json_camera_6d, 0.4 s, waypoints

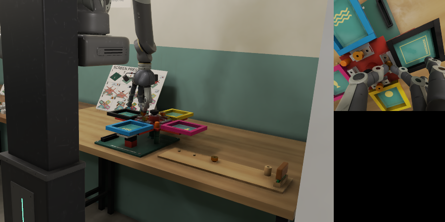R -107 -16 1510, -5 97 22, -45 -22 87, 3, tips 0 -14 175, 30 100 174, 0 12 177, -30 99 174. Base. Camera 1267, 5 -97 -22
{"arm": {"position": [-0.107, -0.016, 1.510], "rotation": [-0.894, 0.060, -0.445, -0.446, -0.220, 0.867], "gripper": 0.003, "thumb": [0.000, -0.014, 0.175], "index": [0.030, 0.100, 0.174], "middle": [0.000, 0.012, 0.177], "ring": [-0.030, 0.099, 0.174]}, "base": [0.000, 0.000, 0.000]}

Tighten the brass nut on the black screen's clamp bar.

{"arm": {"position": [-0.106, -0.015, 1.511], "rotation": [-0.902, -0.137, 0.410, 0.429, -0.179, 0.885], "gripper": 0.000, "thumb": [0.000, -0.005, 0.171], "index": [0.030, 0.096, 0.176], "middle": [0.000, -0.002, 0.170], "ring": [-0.030, 0.096, 0.176]}, "base": [0.000, 0.000, 0.000]}
